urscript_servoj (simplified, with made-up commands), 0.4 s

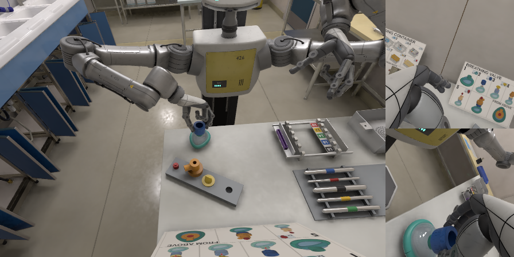R joints 93 93 -89 134 -54 39 110, 403 -162 936, 37 11 -92, -29 96 0, 36, tips 14 23 134, 25 75 135, 6 75 134, -11 46 60. L joints 79 75 -20 125 -97 89 -62, 485 142 1169, 33 -72 -61, -88 -46 7, 104, tips 9 10 133, 26 -112 135, 7 -113 135, -11 -44 71. Torso joints 546. Camera 924 -185 1490, -68 0 -73, 5 100 -6
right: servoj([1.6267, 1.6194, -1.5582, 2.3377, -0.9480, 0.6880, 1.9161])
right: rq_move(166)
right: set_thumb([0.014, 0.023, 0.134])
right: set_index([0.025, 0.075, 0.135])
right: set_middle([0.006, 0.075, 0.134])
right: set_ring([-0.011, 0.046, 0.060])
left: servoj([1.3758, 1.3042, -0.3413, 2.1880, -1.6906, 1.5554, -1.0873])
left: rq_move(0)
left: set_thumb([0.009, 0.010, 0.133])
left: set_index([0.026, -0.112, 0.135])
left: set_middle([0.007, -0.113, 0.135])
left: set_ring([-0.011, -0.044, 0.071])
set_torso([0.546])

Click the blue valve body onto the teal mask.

right: servoj([1.6315, 1.6207, -1.5561, 2.3390, -0.9479, 0.6921, 1.9212])
right: rq_move(203)
right: set_thumb([0.018, 0.059, 0.123])
right: set_index([0.024, 0.057, 0.130])
right: set_middle([0.006, 0.058, 0.128])
right: set_ring([-0.011, 0.045, 0.061])
left: servoj([1.3746, 1.3046, -0.3411, 2.1895, -1.6912, 1.5547, -1.0866])
